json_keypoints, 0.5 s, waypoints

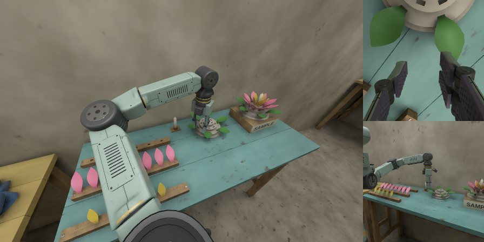R 646 -216 932, -1 0 -100, -70 -72 1, 41. Base. Camera 238 -20 1349, 74 -18 -65, -24 -97 0
{"arm": {"points": [647.5, -216.0, 1052.4, 667.3, -194.4, 932.1, 624.7, -238.2, 932.8]}, "base": [0.0, 0.0, 0.000]}

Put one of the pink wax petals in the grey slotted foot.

{"arm": {"points": [610.1, -138.8, 1052.7, 638.9, -146.0, 932.5, 579.9, -130.0, 933.0]}, "base": [0.1, 0.0, 0.000]}
